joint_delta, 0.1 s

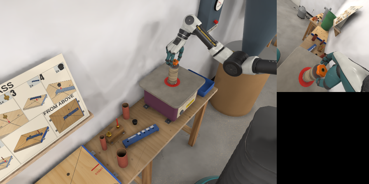R joints 58 14 62 47 -108 -63, 607 -247 340, 0 0 -100, 30 95 1, 49, tips 14 15 124, 24 79 126, 7 79 125, -10 40 60, -22 40 55. Torso joints 453. Base. Camera 242 673 1099, 39 -58 -72, -84 -54 -2

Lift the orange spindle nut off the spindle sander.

R410497664430569735499t501501500i500500500m500500500r500500503l501499503 B500500500
